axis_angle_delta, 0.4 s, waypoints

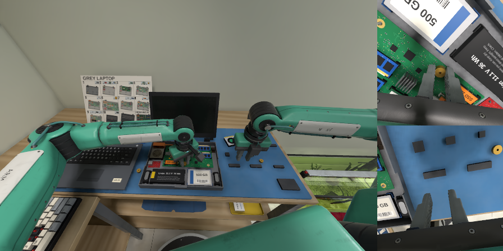R 375 -302 900, 0 0 -100, -25 -97 0, 27. L 447 -74 832, 0 0 -100, -28 96 0, 17. Base. Camera 136 -21 1334, 73 -17 -66, -23 -97 0

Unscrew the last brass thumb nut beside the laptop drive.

right position: 0.0 0.0 0.0; rotation: -0.71 0.14 0.69 0.1
left position: 0.0 0.0 0.0; rotation: 0.00 0.00 1.00 55.2; gripper: 0.0
